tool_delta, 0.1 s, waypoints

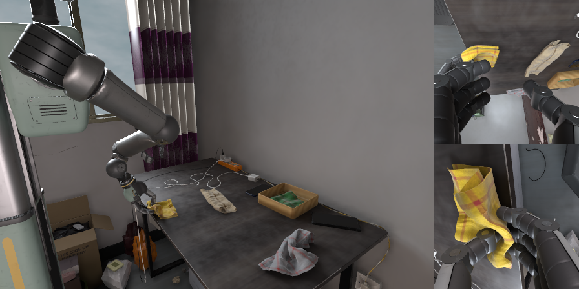R -307 496 929, 40 88 23, -78 47 -43, 1, tips 0 -12 146, 23 -2 146, 0 6 149, -23 -1 145. L -324 332 1155, 43 78 -46, 83 -14 53, 40, tips 0 30 145, 23 -28 146, 0 -28 147, -23 -27 147. Base. Camera 1255, -1 23 97, 100 4 0

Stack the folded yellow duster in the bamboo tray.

R499495496499499500499t500510496i500498499m500489496r500499500 L500500500500500500501t500500500i500500500m500500500r500500500 B500500500
